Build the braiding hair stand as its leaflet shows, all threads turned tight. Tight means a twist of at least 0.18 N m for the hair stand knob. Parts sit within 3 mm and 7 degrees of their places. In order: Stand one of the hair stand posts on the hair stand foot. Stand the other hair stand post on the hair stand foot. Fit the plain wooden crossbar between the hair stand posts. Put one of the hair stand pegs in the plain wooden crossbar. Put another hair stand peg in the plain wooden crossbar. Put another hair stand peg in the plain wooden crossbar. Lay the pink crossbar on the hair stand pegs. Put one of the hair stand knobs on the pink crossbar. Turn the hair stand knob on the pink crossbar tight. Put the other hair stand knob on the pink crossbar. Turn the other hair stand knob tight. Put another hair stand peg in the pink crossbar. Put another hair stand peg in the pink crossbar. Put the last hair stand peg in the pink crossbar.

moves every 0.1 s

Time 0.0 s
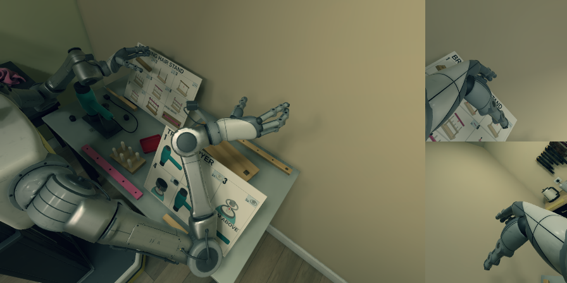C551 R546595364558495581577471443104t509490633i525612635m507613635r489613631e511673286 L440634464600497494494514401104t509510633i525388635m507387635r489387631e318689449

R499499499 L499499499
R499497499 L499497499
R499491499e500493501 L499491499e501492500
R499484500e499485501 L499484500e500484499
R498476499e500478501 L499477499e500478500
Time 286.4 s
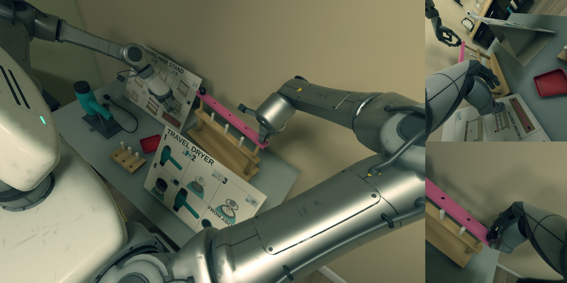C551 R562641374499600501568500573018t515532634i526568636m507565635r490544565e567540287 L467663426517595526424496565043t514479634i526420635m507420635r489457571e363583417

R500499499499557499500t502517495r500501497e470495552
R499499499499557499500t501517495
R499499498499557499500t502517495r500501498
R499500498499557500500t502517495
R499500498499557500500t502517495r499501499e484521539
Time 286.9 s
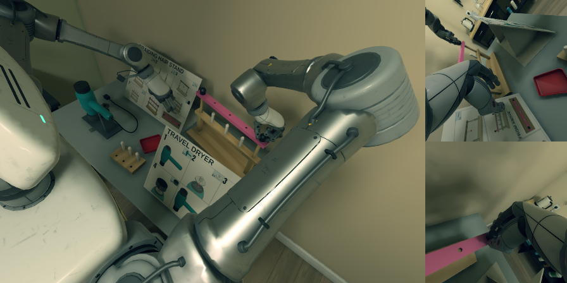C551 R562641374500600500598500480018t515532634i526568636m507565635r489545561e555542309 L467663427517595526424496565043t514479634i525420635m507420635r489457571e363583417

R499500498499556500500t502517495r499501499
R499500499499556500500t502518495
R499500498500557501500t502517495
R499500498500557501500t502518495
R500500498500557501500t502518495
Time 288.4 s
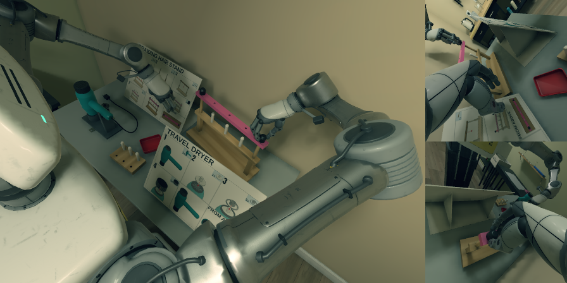C551 R561641375501600500400501508018t515532634i526567636m507565635r489546560e574562297 L467663427517595526424496565043t514479634i525420635m507420635r489457571e363583417

R502500498502558501500t502518495
R501500497502558501500t502518495e509484455
R501500497502557501500t502518495
R501500498502555500500t502518495i498489496
R500500499501549500500t502517495
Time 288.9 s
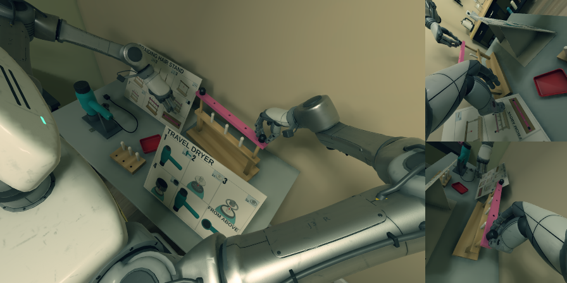C551 R562641374500600500454500589018t515532634i526567636m507565635r489546560e576549278 L467662426517595526424496565043t514479634i526420635m507420635r489457571e363583417

R499499499501541500500t502517495
R500499498501531499500t502518495
R501499498501521499500t502518495m500495498
R501499498501511499500t502518495
Rt502518495
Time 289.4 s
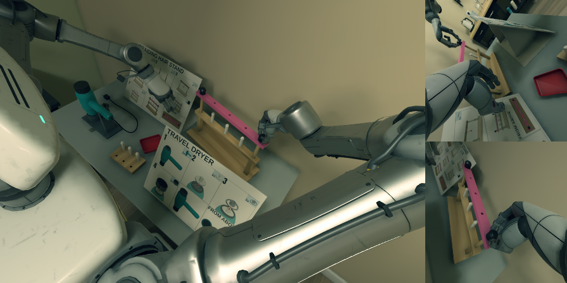C551 R562641374500600501502499600018t515532634i526567636m507565635r489546560e567536281 L467663427517595526424496565043t514479634i526420635m507420635r489457571e363583417

Rt502512497i499492498m500498499
Rt502512497
Rt501509498i499494498e505507501
R500500499500499500500t500503499i499498499m500499499
R502500498499497500500t500499500i499500500m500499500
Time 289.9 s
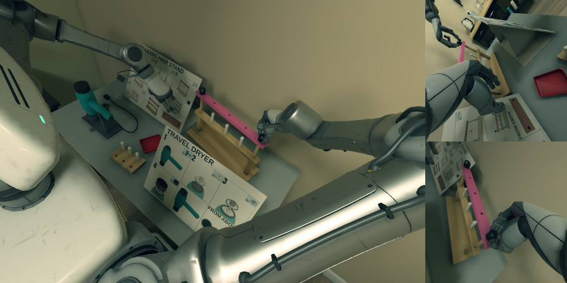C551 R562641374501600501502499600019t515531634i526568636m507566635r489546560e567537281 L467663427517595526424496565043t514479634i525420635m507420635r489457571e363583417

R499500499499492500500m500501500
R499500499500486500500i500501500
R499500499500476500500t500499500m500502500
R500500499499466501500t500497500i500504500m500504500
R501500498499457501500t499494500i500507500m500510500r500499504
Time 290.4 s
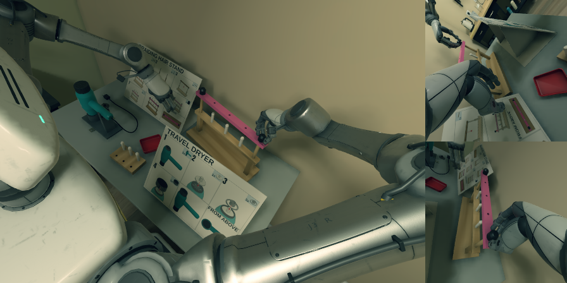C551 R561641374501600499468501595024t515529635i526570636m507568635r489546560e577550276 L467662426517595526424496565043t514479634i526420635m507420635r489457571e363583417

R500500498500450501500t499493500i500508500m500511500r500499506
R499500499500447501500t499497499m500507500r500499507
R498500499500446501500r501499506e499531539
R498500499499446501500t500501500r501499505
R498499499499446501500
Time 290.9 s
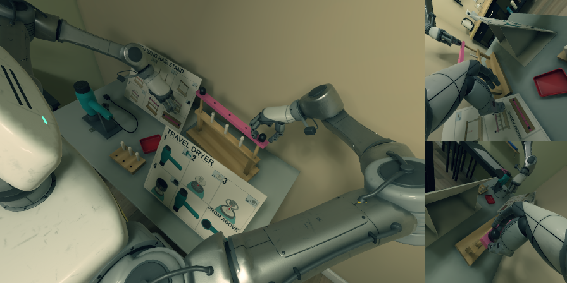C551 R562641374501600500405501531038t514524634i526578636m507578635r489544569e580569287 L467663426517595526424496565043t514479634i525420635m507420635r489457571e363583417

R499499499499446500500r500499502 L499499499
R499499499499446500500
R499500499499446499500
R498500499498446499500e469503549
R498499499498446499500
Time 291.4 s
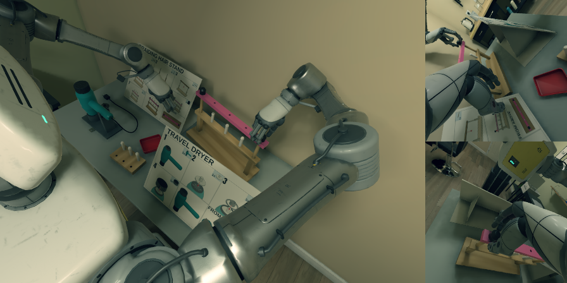C551 R562642374499600501420500440038t514524634i526578636m507578635r489543571e569574310 L467663427517595526424496565043t514479634i525420635m507420635r489457571e363583417

R499498499499446499500
R500499498499446499500
R500498498499446498500
R500499498499446498500
R500499499499446499500
